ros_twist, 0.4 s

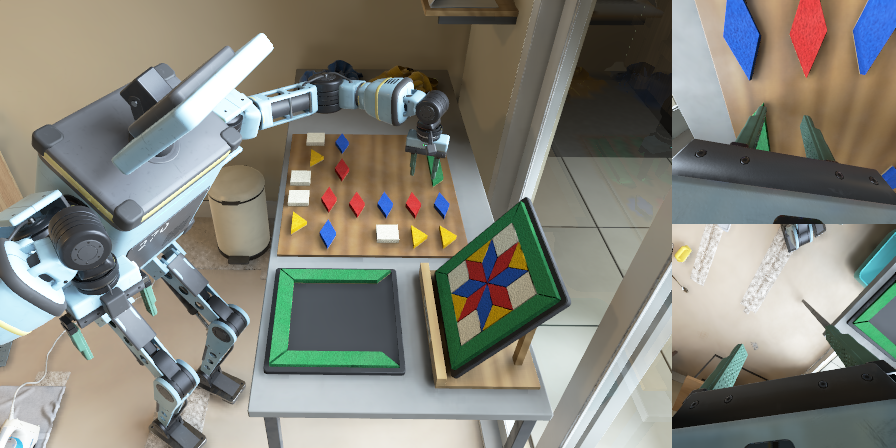R 332 -317 251, 0 0 -100, 20 98 0, 110. L 496 595 58, 0 -1 -100, -97 -25 0, 49. Base. Camera 927 -615 988, -38 64 -67, 86 51 0

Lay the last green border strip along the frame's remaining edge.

right_twist: {linear: {x: 0.000, y: 0.000, z: 0.000}, angular: {x: 0.00, y: 0.00, z: 0.00}}
right_gripper: {position: 0.110}
left_twist: {linear: {x: -0.032, y: 0.220, z: -0.003}, angular: {x: 0.01, y: 0.00, z: 0.44}}
left_gripper: {position: 0.049}
cmd_vel: {linear: {x: 0.000, y: 0.000}, angular: {z: 0.000}}
